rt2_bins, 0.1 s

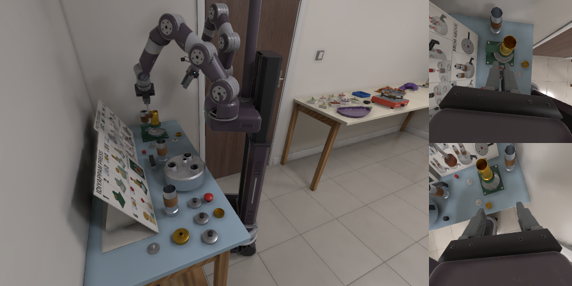R 302 -333 318, 53 16 -83, 29 -96 -1, 67. L 486 -99 286, 17 -53 -83, -95 -31 0, 11. Base. Camera 104 1021 690, -1 -86 -52, -100 0 2

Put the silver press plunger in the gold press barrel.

0 128 128 128 128 128 128 74 130 114 130 128 128 122 255 128 128 128
